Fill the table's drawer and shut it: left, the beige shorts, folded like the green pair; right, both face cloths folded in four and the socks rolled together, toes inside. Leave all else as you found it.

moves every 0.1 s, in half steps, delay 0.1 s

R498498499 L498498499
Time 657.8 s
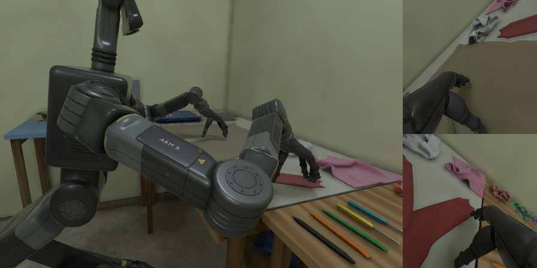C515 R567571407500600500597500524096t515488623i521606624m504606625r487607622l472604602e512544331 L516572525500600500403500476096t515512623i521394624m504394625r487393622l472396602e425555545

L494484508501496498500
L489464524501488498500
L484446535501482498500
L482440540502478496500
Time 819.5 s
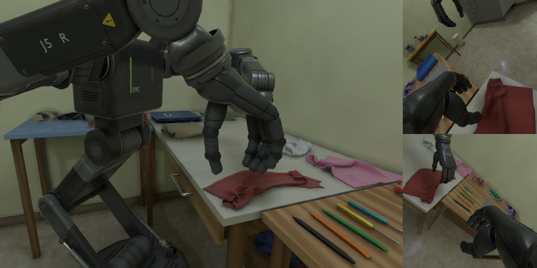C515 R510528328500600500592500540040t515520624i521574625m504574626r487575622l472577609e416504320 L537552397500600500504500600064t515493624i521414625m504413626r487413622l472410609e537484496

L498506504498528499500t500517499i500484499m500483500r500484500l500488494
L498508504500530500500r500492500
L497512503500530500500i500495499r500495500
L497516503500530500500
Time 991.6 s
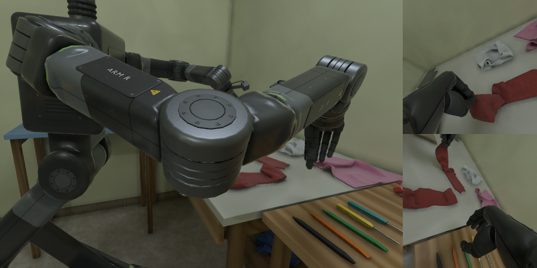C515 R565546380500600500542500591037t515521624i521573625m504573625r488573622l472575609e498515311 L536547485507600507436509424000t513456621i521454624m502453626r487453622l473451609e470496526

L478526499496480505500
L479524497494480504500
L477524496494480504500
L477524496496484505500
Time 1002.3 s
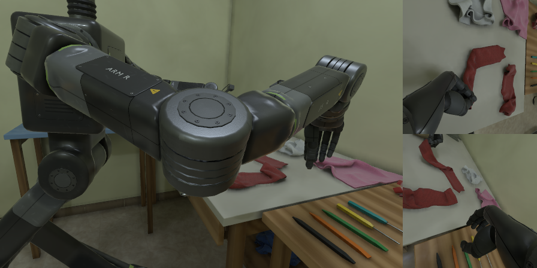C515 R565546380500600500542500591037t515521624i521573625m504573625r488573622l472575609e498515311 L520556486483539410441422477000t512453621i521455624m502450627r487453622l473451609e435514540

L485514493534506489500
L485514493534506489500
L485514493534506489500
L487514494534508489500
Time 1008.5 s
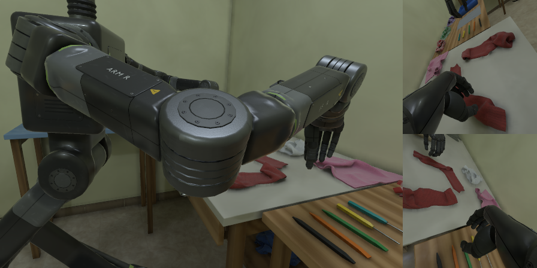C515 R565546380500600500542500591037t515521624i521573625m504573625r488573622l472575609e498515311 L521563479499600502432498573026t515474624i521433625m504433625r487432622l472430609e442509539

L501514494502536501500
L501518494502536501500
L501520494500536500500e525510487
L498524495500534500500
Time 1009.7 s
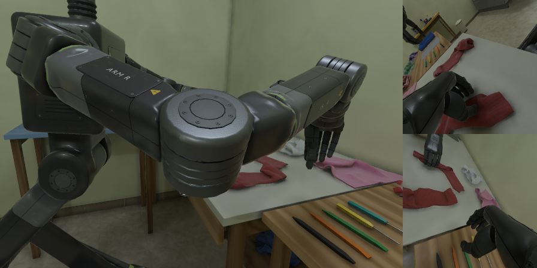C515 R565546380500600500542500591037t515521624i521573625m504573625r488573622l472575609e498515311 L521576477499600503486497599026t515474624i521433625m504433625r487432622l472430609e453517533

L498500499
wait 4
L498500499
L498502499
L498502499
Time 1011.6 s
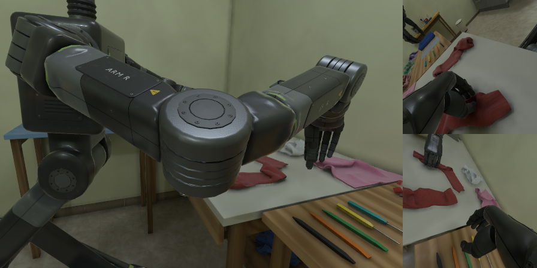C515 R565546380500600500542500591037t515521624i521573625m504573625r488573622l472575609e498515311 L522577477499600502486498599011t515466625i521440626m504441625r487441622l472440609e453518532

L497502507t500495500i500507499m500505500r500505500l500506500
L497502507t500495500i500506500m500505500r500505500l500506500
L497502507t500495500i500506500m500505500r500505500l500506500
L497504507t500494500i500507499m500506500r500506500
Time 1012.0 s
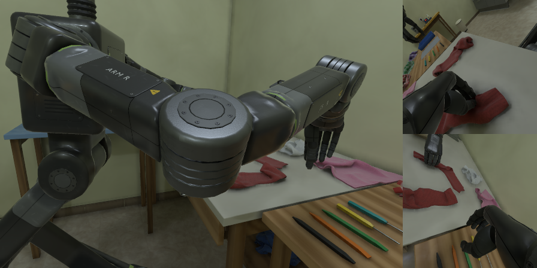C515 R565546380500600500542500591037t515521624i521573625m504573625r488573622l472575609e498515311 L522577478499600502486497599000t515461625i521445626m504447626r487447622l472447610e453517533

L497504507t500493499i500508498m500507499r500505500
L497504507t502485495i499511496m500505497
L496504509t503472488i498517493m501509495
Lt505462481i497521490m501512493
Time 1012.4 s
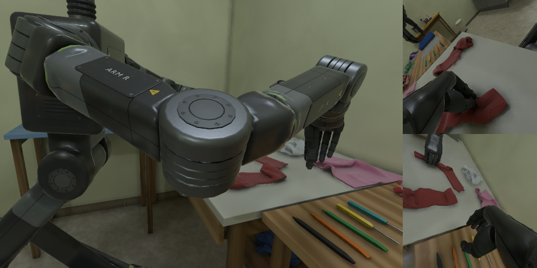C515 R565546380500600500542500591037t515521624i521573625m504573625r488573622l472575609e498515311 L521577479500600502486497599000t514461626i522449626m504448627r487453622l472451610e452517533

Li495519491
L499502502i494515492
Lt507465483i496518491
Lm503512494
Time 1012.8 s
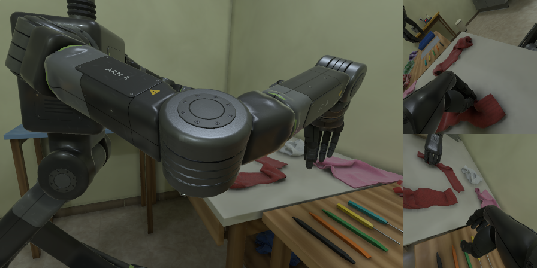C515 R565546380500600500542500591037t515521624i521573625m504573625r488573622l472575609e498515311 L521577480499600502486497599000t512458625i522451625m502448626r487453622l472451610e452517533

hold
hold
hold
hold
L500490500498500499500
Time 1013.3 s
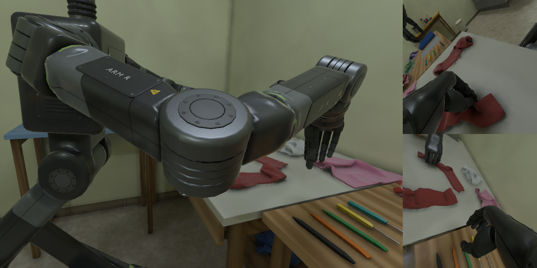C515 R565546380500600500542500591037t515521624i521573625m504573625r488573622l472575609e498515311 L521577480500600503486497599000t513458625i523451625m503447627r487453622l472451610e452517533

L501484503496500500500
L502478505494500499500
L502476505494500499500
L502476505494500499500
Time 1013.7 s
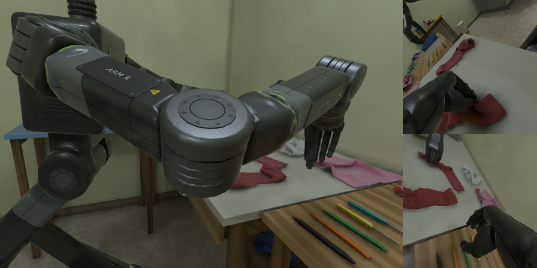C515 R565546380500600500542500591037t515521624i521573625m504573625r488573622l472575609e498515311 L522574481500600499486501599000t513457625i523451625m504447627r487453622l472451610e452517534

L501476507494500499500
L500478509494500499500
L500480509494502499500
L498480510490502498500
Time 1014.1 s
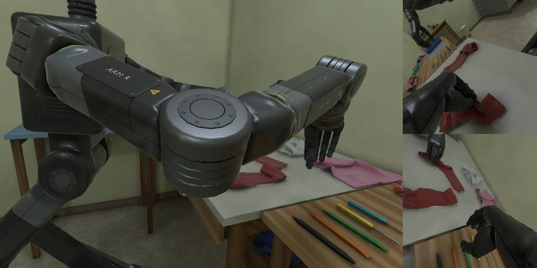C515 R565546380500600500542500591037t515521624i521573625m504573625r488573622l472575609e498515311 L523570482500600495486505599000t513457625i523451625m504447627r487453622l472451610e451516534

L497480512487502499500
L495482515485504500500
L496480518486504498500
L495482520486504498500
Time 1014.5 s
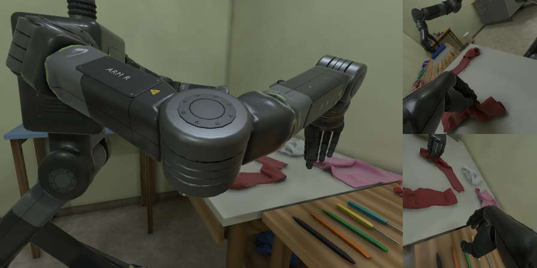C515 R565546380500600500542500591037t515521624i521573625m504573625r488573622l472575609e498515311 L522566485501599485489515598000t513458625i523451625m504447627r487453622l472451610e449515535

L495484522486504498500
L495488522485504500500
L494492519487504500500
L494496517487504500500
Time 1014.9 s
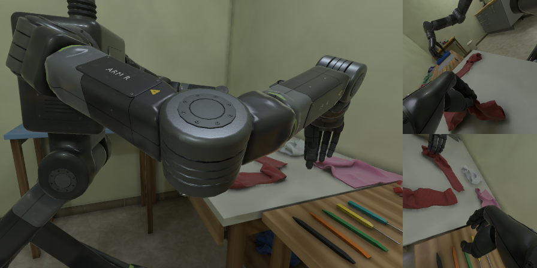C515 R565546380500600500542500591037t515521624i521573625m504573625r488573622l472575609e498515311 L521563489502597475492525596000t513458625i523451625m504447627r487453622l472451610e447516536

L494500517485504500500
L493502516485504500500
L493504516485502500500
L493506516485502500500
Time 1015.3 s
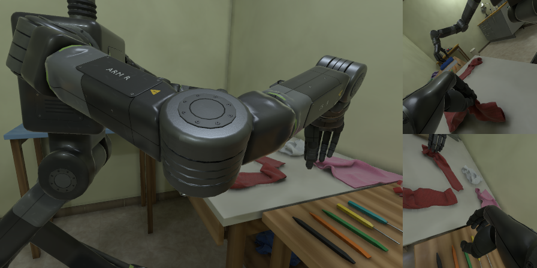C515 R565546380500600500542500591037t515521624i521573625m504573625r488573622l472575609e498515311 L520564492501594465494535593000t513458625i523451625m504447627r487453622l472451610e446517535

L492508518485504500500
L490510517486504498500
L491514516486504498500
L491518516485504500500
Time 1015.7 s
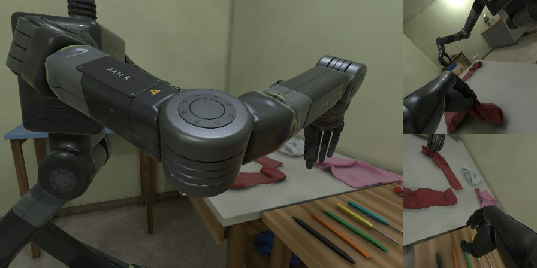C515 R565546380500600500542500591037t515521624i521573625m504573625r488573622l472575609e498515311 L519566496501589455497545589000t513458625i523451625m504447627r487453622l472451610e446520534

L492518514485504500500e513510491
L492512507e509504495
hold
hold
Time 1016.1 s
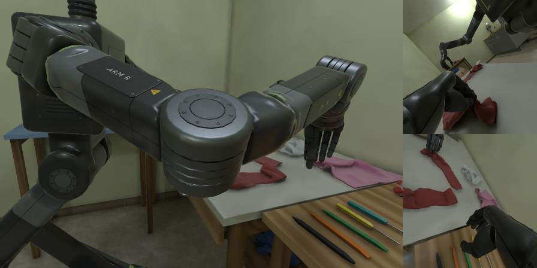C515 R565546380500600500542500591037t515521624i521573625m504573625r488573622l472575609e498515311 L518569498501585447499553585000t513458625i523451625m504447627r487453622l472451610e448522533

hold
hold
hold
hold
L498496499
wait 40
L497502503494500499500
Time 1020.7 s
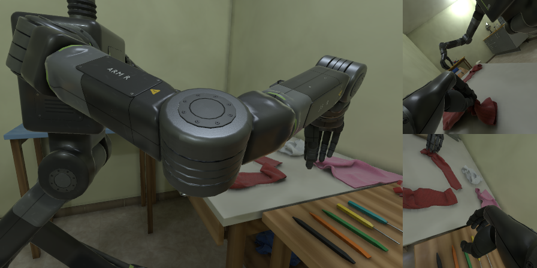C515 R565546380500600500542500591037t515521624i521573625m504573625r488573622l472575609e498515311 L517569498501585448499552585000t513458625i523451625m504447627r487453622l472451610e448522533

L493506506489500500500
L492510507487500500500
L492510507487500499500
L492510507487500499500
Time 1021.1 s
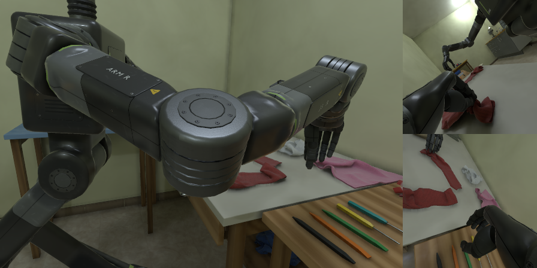C515 R565546380500600500542500591037t515521624i521573625m504573625r488573622l472575609e498515311 L517570499501581442499558581000t513458625i523451625m504447627r487453622l472451610e448524532

L492508507489500500500
L492508507488502501500
L492508507488502501500
hold
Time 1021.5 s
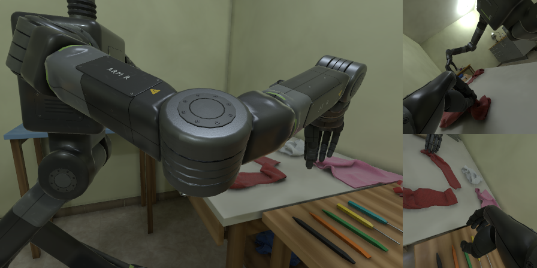C515 R565546380500600500542500591037t515521624i521573625m504573625r488573622l472575609e498515311 L515573501500576435499565576000t513458625i523451625m504447627r487453622l472451610e450527530

L497500501498500499500
Li496518491
hold
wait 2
L498498499506500501500t506472487i497513494m501509495r500497500l499497500
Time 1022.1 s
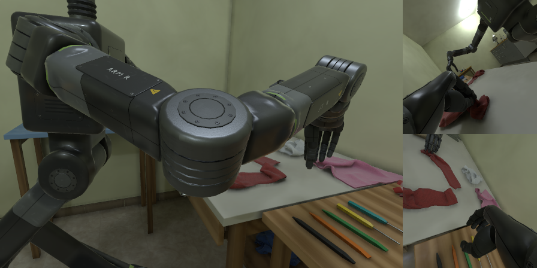C515 R565546380500600500542500591037t515521624i521573625m504573625r488573622l472575609e498515311 L515573501501574433499567574000t512458625i522451625m504447627r487453622l472451610e451528528

L497498501515500500500t504495496i499495500m500494499r499486502l498490501
L498496504520500500500t503519500i500480501m500482499r499475502l499477501
L498496504520498500500t505524501i501476501m501480499r500478500l500476500
L498496504520498500500t503528500i500481499m501484499r501487498
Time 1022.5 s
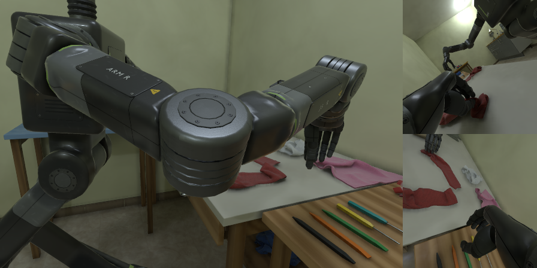C515 R565546380500600500542500591037t515521624i521573625m504573625r488573622l472575609e498515311 L515573502500581441499559581014t514465624i521438626m504435626r486434624l470434611e449526530

L498498505520500500500t501514500i500488499m500491499r501492498l502491499
L499498506522500499500t500508499i500495499r500494499l501495499
L499500506524500500500r500496500
L498500505526500501500
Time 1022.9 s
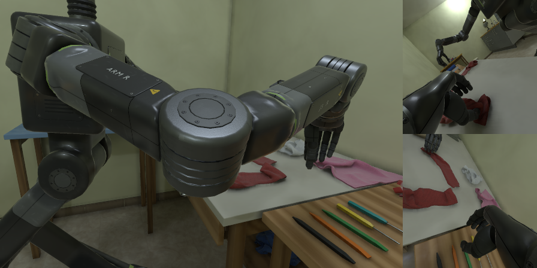C515 R565546380500600500542500591037t515521624i521573625m504573625r488573622l472575609e498515311 L515574504501589454498546589046t516483624i521423625m504422625r487422622l472420609e447523533

L499498508524500500500t499504500
L499498508525500498500e492476512
L500498511527500499500t499502501
L499496513527500499500
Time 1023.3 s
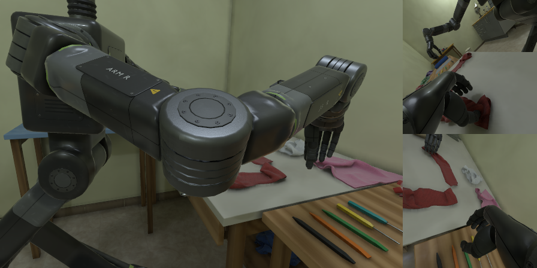C515 R565546380500600500542500591037t515521624i521573625m504573625r488573622l472575609e498515311 L515574507500596471499529596049t515486624i521423625m504422625r487422622l472420609e445519536

L498496514526500501500t500498500
L498494514524500500500
L498496514524500500500t500498500
L499496517527500499500t500499500
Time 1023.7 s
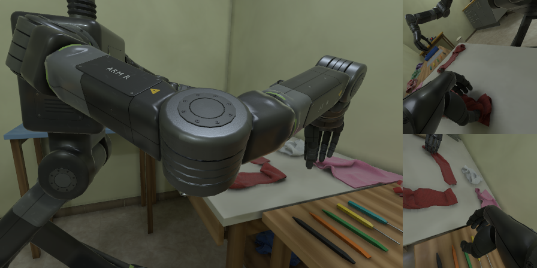C515 R565546380500600500542500591037t515521624i521573625m504573625r488573622l472575609e498515311 L515574511500599489498511599048t515485624i521423625m504422625r487422622l472420609e444515537

L499496517524500500500
L499494517520500500500
L497494516513500500500
L496494518511500500500
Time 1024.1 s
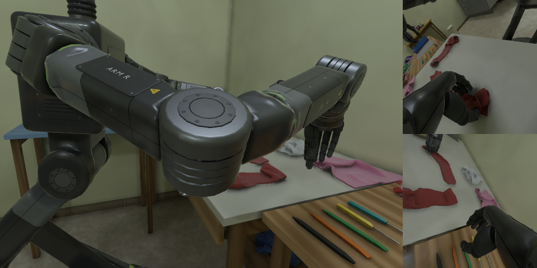C515 R565546380500600500542500591037t515521624i521573625m504573625r488573622l472575609e498515311 L515574515500600505498495600047t515484624i521423625m504422625r487422622l472420609e443512538

L498494519509500500500
L500492513509500500500
L499492508509498500500
L498488504504492500500
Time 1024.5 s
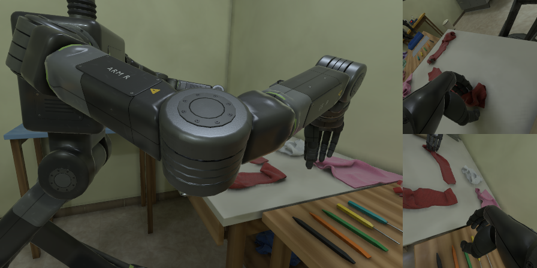C515 R565546380500600500542500591037t515521624i521573625m504573625r488573622l472575609e498515311 L515573519500599512498488599047t515484624i521423625m504422625r487422622l472420609e443511539

L499486502498486499500
L501482498494484499500
L499478497494482499500
L499472497495482498500
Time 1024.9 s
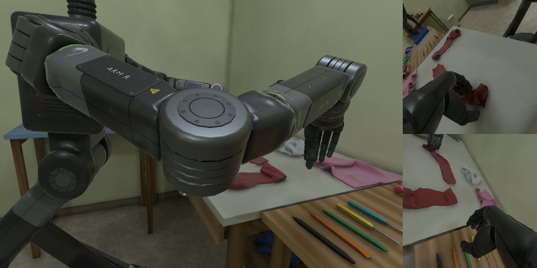C515 R565546380500600500542500591037t515521624i521573625m504573625r488573622l472575609e498515311 L515570519499599510489490599047t515484624i521423625m504422625r487422622l472420609e441510539

L499468497495482498500
L500464496494482499500
L500462496494482499500
L501460494495482498500
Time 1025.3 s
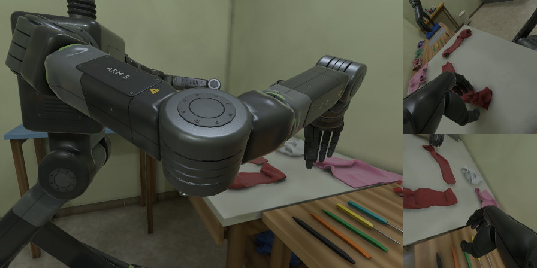C515 R565546380500600500542500591037t515521624i521573625m504573625r488573622l472575609e498515311 L515564519499600506475494597047t515484624i521423625m504422625r487422622l472420609e438508541

L500460496496482498500
L500472496
L499488497497496501500
hold
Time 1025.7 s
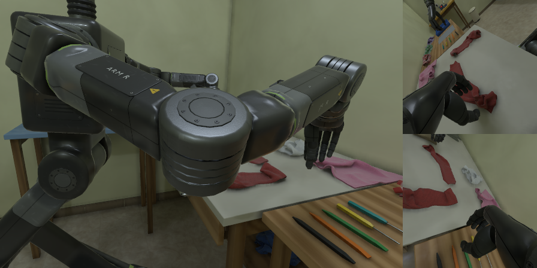C515 R565546380500600500542500591037t515521624i521573625m504573625r488573622l472575609e498515311 L515558518499600503466496594047t515484624i521423625m504422625r487422622l472420609e435505542

L498498499500500500500
L501496492t500497500i500502500m500502500r500503500l501503500
L524496462t500496500m500501500e527504493
L550498428t501486498i500507499m500503499e554512483
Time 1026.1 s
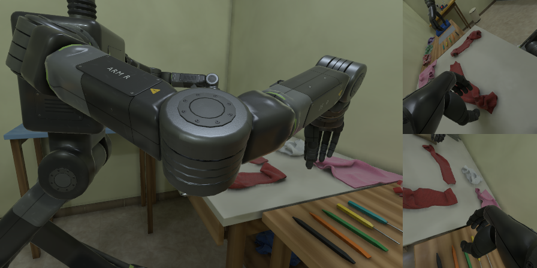C515 R565546380500600500542500591037t515521624i521573625m504573625r488573622l472575609e498515311 L516558517499600503466497594045t515483624i521423625m504423625r487423622l472421609e435505542

L562500412500502500500t500499500i500501500m500501500l500501500
L561500414t501490499i500505500m500504500
L557498418t500505501i500498501m500501501
L553498421t500505501
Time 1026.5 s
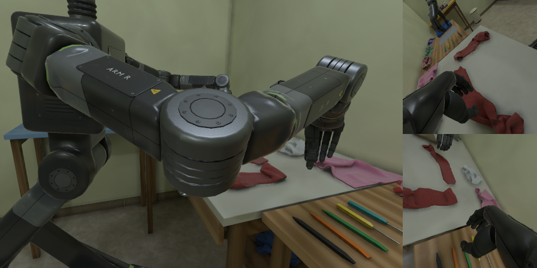C515 R566546380500600500542500591037t515521624i521573625m504573625r488573622l472575609e498515311 L529558500498600503467497594032t516474624i521428625m504426625r487424622l473423609e448509537

L551500427499502497500
L549502430
L546504433e554506463
L543504438
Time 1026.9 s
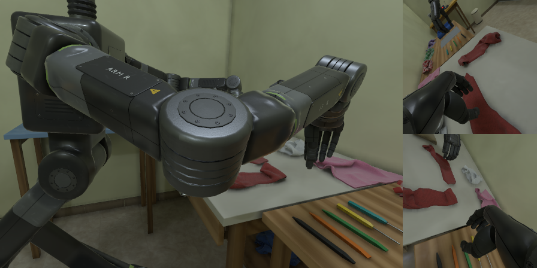C515 R565546380500600500542500591037t515521624i521573625m504573625r488573622l472575609e498515311 L540559485499600502468497595040t515481625i521426626m504426625r487424622l473423609e461512530

L540502441
L536502444501502498500
L535506448
L530506452
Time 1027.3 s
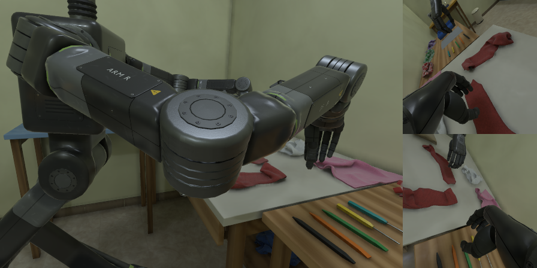C515 R565546380500600500542500591037t515521624i521573625m504573625r488573622l472575609e498515311 L549560473499600503468497595040t515481625i521426626m504426625r487424622l473423609e471513522

L528506458
L524506461498502499500
L522508466
L519508469
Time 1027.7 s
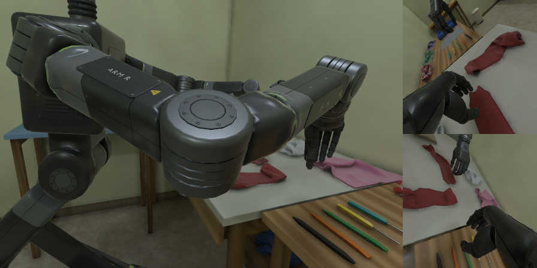C515 R565546380500600500542500591037t515521624i521573625m504573625r488573622l472575609e498515311 L555562465499600502469498595040t515481625i521426626m504426625r487424622l473423609e478514514

L517514473
L514522474
L513532477501500498500
L509536480
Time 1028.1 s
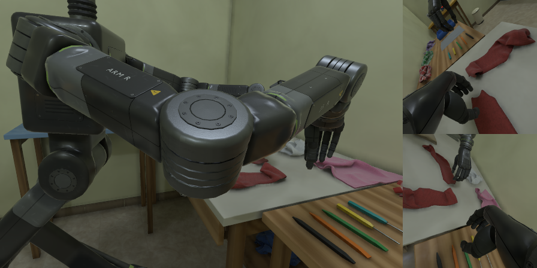C515 R565546380500600500542500591037t515521624i521573625m504573625r488573622l472575609e498515311 L559566459499600502469498595040t515481625i521426626m504426625r487424622l473423609e482516508

L507536485e509510480
L504532491
L502524496
L499518497
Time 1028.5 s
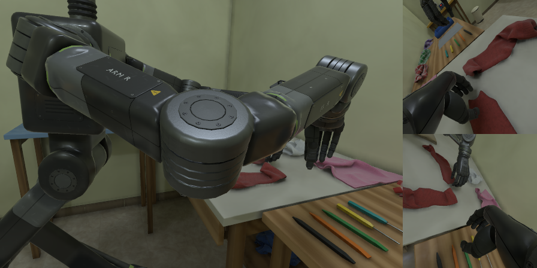C515 R565546380500600500542500591037t515521624i521573625m504573625r488573622l472575609e498515311 L561574456500600502469498595040t515481625i521426626m504426625r487424622l473423609e484518504

L497514501
L497510501
hold
hold
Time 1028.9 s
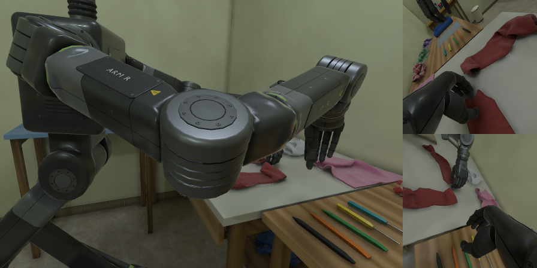C515 R565546380500600500542500591037t515521624i521573625m504573625r488573622l472575609e498515311 L561577456500600502469498595040t515481625i521426626m504426625r487424622l473423609e484520503

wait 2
L498498499
L498502499
L497504501
L497504501
L497504501
hold
